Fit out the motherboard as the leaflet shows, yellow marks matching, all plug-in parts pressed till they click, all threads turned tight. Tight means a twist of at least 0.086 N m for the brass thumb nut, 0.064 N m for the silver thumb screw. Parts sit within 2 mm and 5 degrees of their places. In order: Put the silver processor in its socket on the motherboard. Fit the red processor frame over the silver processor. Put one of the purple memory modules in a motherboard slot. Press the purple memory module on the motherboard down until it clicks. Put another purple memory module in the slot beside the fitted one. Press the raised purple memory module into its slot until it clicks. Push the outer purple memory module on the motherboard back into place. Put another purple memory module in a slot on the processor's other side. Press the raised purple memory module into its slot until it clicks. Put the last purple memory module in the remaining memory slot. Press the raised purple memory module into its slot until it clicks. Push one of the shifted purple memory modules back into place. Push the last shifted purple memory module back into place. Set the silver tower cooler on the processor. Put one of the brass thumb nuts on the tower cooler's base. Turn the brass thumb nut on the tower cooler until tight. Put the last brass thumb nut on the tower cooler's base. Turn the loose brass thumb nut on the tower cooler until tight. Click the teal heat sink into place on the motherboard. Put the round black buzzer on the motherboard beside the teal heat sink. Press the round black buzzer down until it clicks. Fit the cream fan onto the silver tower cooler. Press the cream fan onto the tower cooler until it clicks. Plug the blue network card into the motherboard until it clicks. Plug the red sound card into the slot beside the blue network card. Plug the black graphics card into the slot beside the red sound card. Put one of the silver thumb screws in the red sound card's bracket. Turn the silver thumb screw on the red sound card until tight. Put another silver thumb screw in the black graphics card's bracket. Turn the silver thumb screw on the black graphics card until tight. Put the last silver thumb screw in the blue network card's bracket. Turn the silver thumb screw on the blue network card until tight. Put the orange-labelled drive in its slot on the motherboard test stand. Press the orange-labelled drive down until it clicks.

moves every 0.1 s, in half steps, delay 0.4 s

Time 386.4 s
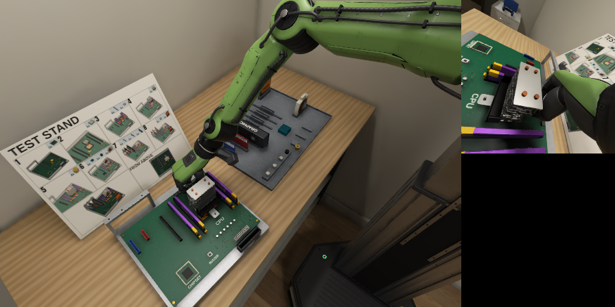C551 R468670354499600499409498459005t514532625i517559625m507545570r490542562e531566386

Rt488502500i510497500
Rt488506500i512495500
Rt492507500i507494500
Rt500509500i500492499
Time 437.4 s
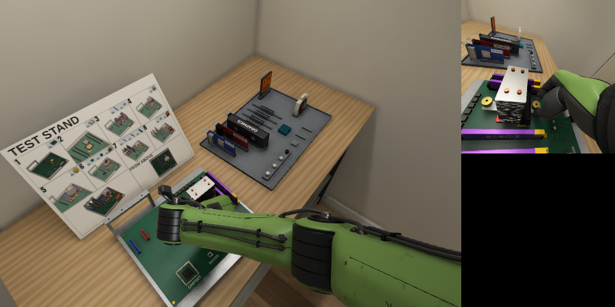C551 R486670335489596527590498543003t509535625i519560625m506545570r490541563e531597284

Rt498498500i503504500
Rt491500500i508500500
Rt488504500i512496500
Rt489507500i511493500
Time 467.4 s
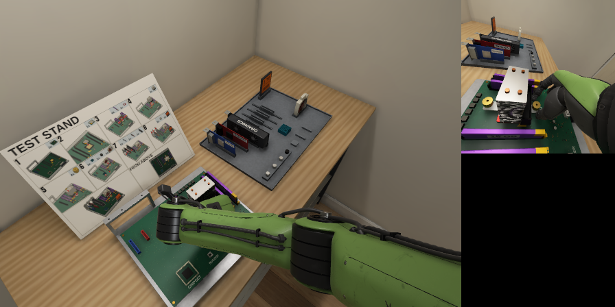C551 R486670335489596527590498543004t501534625i529562626m506545570r490541563e531597284

Ri496492497
Rt511508498i496492496
Rt512509497i496491496
Ri496491496
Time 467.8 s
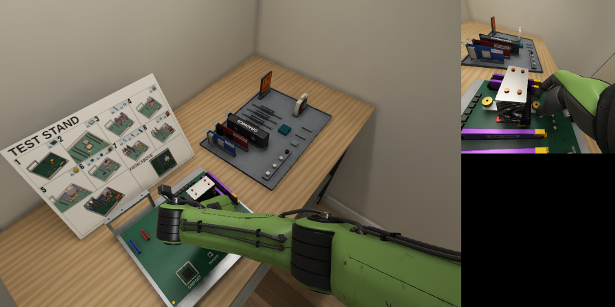C551 R486670335489596527590498543000t504539625i525557626m506545570r490541563e531597284

Rt512511496i496490496
Ri496489496
Rt511513496
Rt506500500i497502500
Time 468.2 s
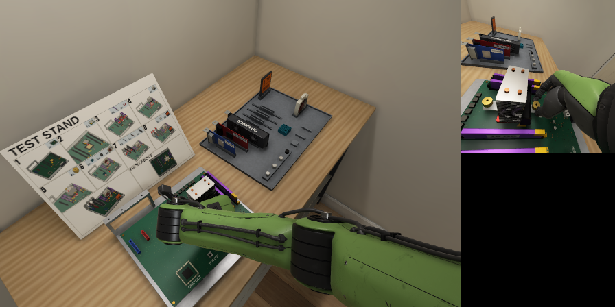C551 R486670335489596527590498543001t507536625i522559626m506545570r490541563e531597284

Rt504498500i498504500
Rt504496499i499506500
Rt500497499i501504500
Rt494499500i506502500
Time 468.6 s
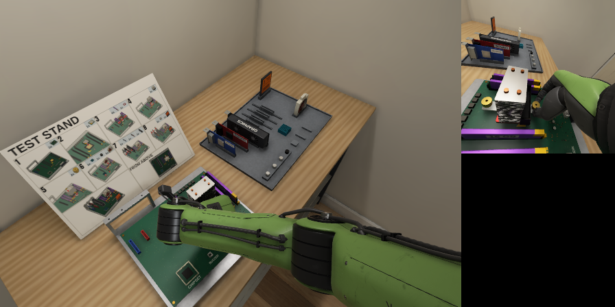C551 R486670335489596527590498543004t512533625i516560625m506545570r490541563e531597284

Rt489503500i511497500
Rt487506500i512494500
Rt492508500i507493500
Rt500509500i500492499
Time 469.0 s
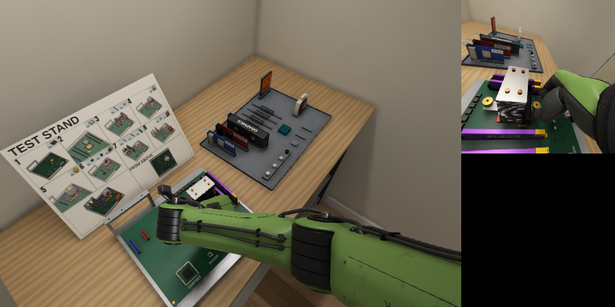C551 R486670335489596527590498543010t514530624i516566625m506545570r490541563e531597284

Rt508512499i495489497
Rt511512498i494487496
Rt511507499i496492497
Rt511506499i496492497
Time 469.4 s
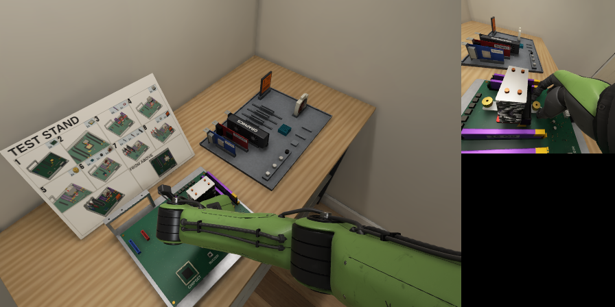C551 R486670335489596527590498543002t501536625i529560626m506545570r490541563e531597284

Rt512507499i496492497
Rt511508498i495491497
Rt512509497i495491496
Ri495490496
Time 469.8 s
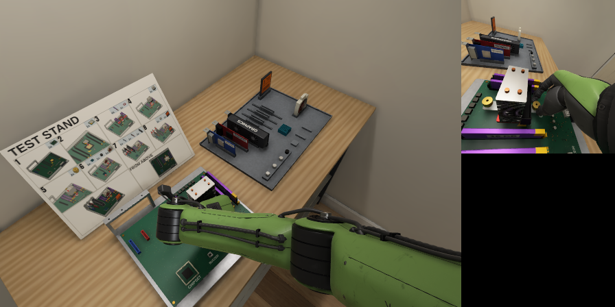C551 R486670335489596527590498543000t504540625i526557625m506545570r490541563e531597284

Rt512511496
Rt511513496i498489496
hold
Rt505499499i498503500
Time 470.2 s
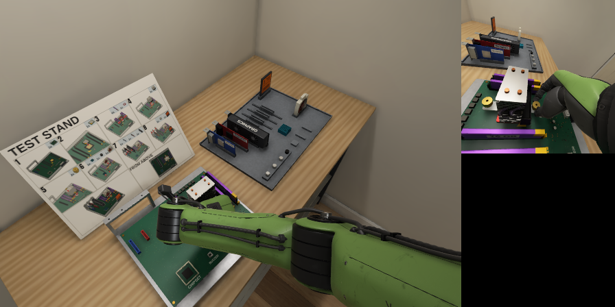C551 R486670335489596527590498543002t508535625i521559626m506545570r490541563e531597284

Rt503496499i498506500
Ri499506500
Rt497498500i504503500
Rt490501500i509499500
